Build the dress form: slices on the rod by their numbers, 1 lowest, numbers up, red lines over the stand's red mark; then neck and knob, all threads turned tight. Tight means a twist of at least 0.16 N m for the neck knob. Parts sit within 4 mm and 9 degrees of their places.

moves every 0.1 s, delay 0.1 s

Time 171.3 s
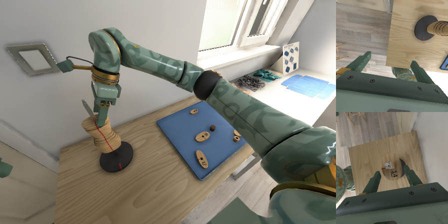C541 R444566317461589474445500583065e531544330 L408559266500600501588500547110e375516203 E472542

R554480528e545492509
R560485528501499497500e549492506
R564492526504499492500e546486503
R565497523507500488500
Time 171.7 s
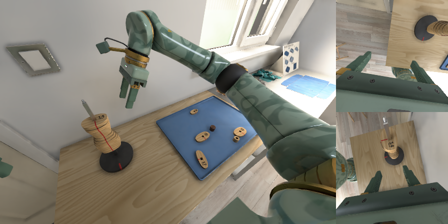C541 R466559329463590476445500583059e549540334 L408559266500600501588500547110e375516203 E472542

R566502520510500484500
R567506519511500482500
R568511516511500482500
R567514514510500483500
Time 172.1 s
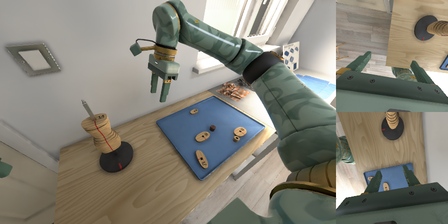C541 R494561338483598489445500583059e568532332 L408558266500600501588500547110e375516203 E472542

R567518513508500487500
R566520511505500491500
R566524509503500495500
R565526508
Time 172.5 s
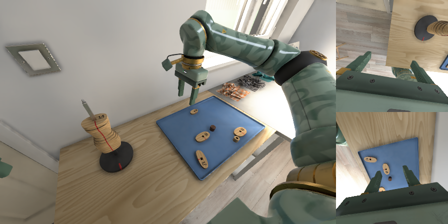C541 R521568343498600499445500583059e587530326 L408558266500600501588500547110e375516203 E472542

R564528507
R563529506
R562531505
R561533504
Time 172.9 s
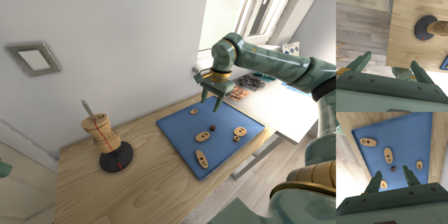C541 R547580346499600500444499583059e608537313 L408558266500600501588500547110e375516203 E472542

R560534503500500499500
R559535503
R558536502500500499500
R557538502
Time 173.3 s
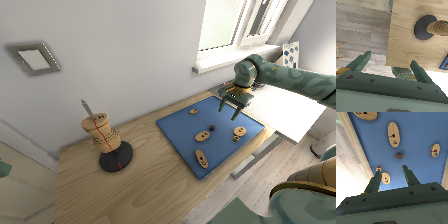C541 R572595348499600500444500583059e622541297 L408558266500600501588500547110e375516203 E472542

R554539503
R550538503
R540532502
R528525502
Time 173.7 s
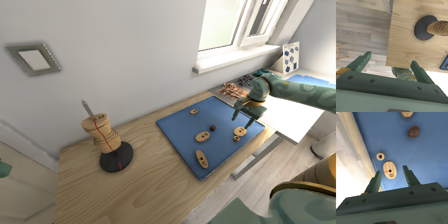C541 R594611349499600499444500583059e627542287 L408558266500600501588500547110e375516203 E472542

R517516502
R509509502
R504504501
hold
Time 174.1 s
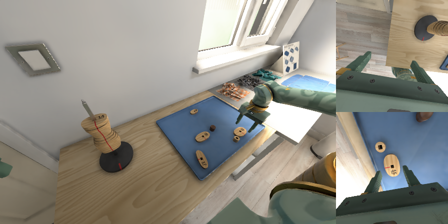C541 R600618350499600500444500583059e627542286 L408558266500600501588500547110e375516203 E472542

hold
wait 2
R500508500
R500517500
R500521500
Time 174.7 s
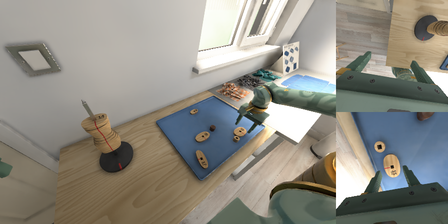C541 R600620350500600500445500583059e627542286 L408558266500600501588500547110e375516203 E472542

R501520500
R501516499
R500511499
R500506499
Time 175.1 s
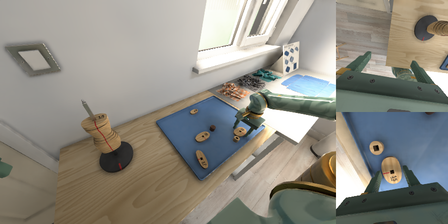C541 R601628350499600500445500583059e626543289 L408558266500600501588500547110e375516203 E472542

hold
hold
R500499500500500499490
hold
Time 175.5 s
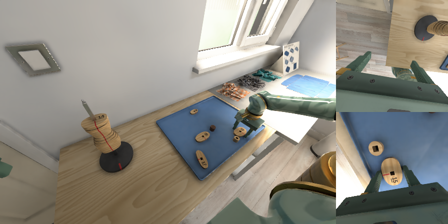C541 R601629350500600500445500583059e626543289 L408558266500600501588500547110e375516203 E472542

R500500500500500500500
hold
hold
hold
R500488499
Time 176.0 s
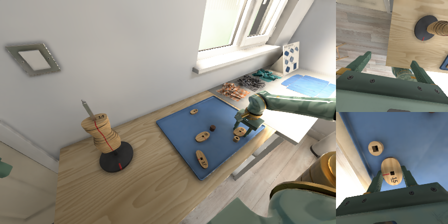C541 R601629350500600500445500583051e626543290 L408558266500600501588500547110e375516203 E472542

R497474499e505500491
R488459498e505499490
R476451498e502499495
R464449497
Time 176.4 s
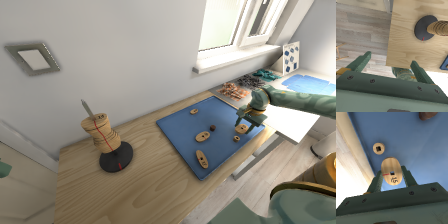C541 R599619349500600500445500583051e627542286 L408558265500600501588500547110e375516203 E472542

R455451496
R449454495
R445457494
R443461493
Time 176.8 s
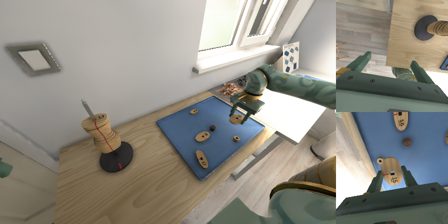C541 R581599348500600500445500583051e625541290 L408558266500600500588500547110e375516203 E472542

R441463493499501501500
R440464493
R439466493e467488540
R439467492
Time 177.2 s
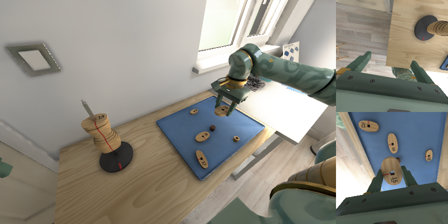C541 R558584345500600500445500584051e616540305 L408558266499600501588500547110e375516203 E472542

R439468492
R439470491
R438471491
R438472490
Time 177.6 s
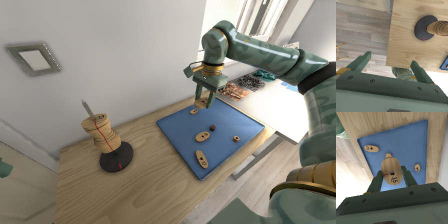C541 R532571342501600500445501584051e599533320 L408559266499600501588500547110e375516203 E472542

R437473489
R437474489
R437475488
R438476488
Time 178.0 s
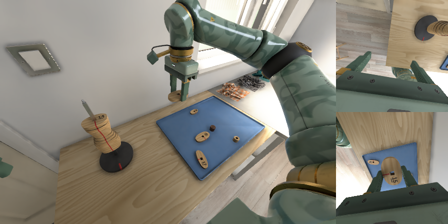C541 R506559338501600499445501584051e574525330 L408559266499600501588500547110e375516203 E472542

R437477487
R437479486
R437481485
R438483483e439489482
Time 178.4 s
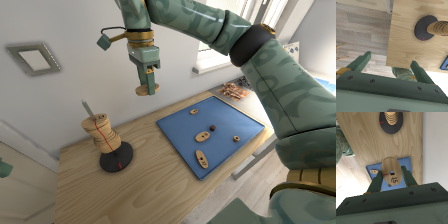C541 R480550332501600499445501584051e548516329 L408559266499600501588500547110e375516203 E472542

R442486482
R453491483
R466495487
R479498492
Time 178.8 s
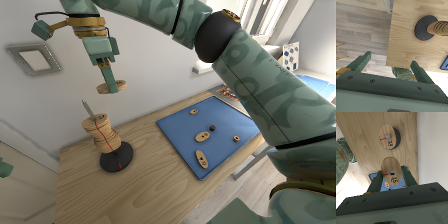C541 R456544325501600499445502584051e524512321 L408559266500600501588500547110e375516203 E472542

R489499495
R495499497
R499499499
hold
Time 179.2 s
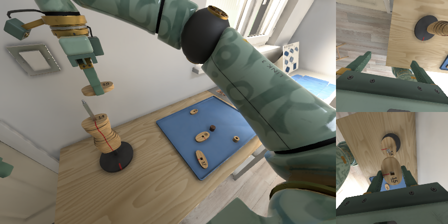C541 R449544322501600500445501584051e518511317 L408559266500600501588500547110e375516203 E472542

hold
hold
hold
R491500494
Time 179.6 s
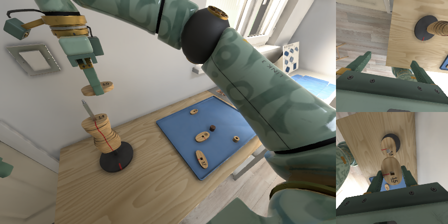C541 R449544322500600500445500584051e518511317 L408559266500600501588500547110e375516203 E472542

R482500488500499500500
R476502483
R477505484
R485511490
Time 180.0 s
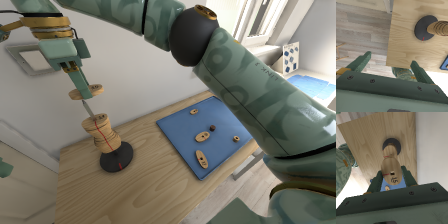C541 R442545317501600500445501583051e512511313 L408559266500600501588500547110e375516203 E472542

R494516496
R499519499
R501521500e503517510
R501529500e503524512
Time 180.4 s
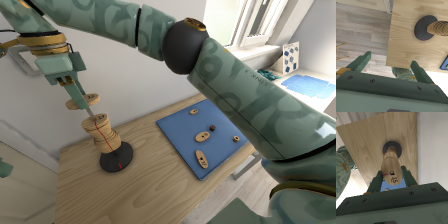C541 R439551316500600500445501583051e509515313 L408559266500600501588500547110e375516203 E472542

R501537501
R501534500
R501525500501500500509
R501513500
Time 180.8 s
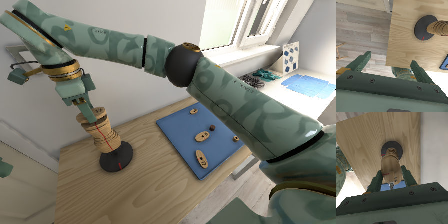C541 R439565315500600500444500583056e510525317 L408559266500600501588500547110e375516203 E472542

hold
hold
hold
R508494505
R517488511
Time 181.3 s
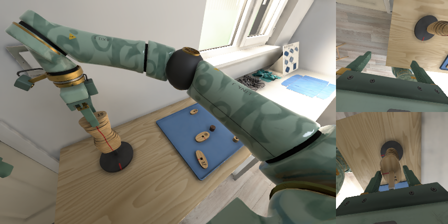C541 R439567316500600500445500583060e510527318 L408559266500600501588500547110e375516203 E472542

R530484517
R541485521500500500494
R552493523e550502524
R558504521
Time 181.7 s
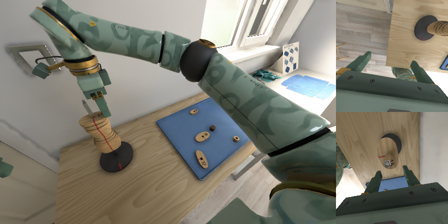C541 R450562322500600500444499583053e521524324 L408559266500600501588500547110e375516203 E472542

R560514518
R559519514
R559523512
R558527511
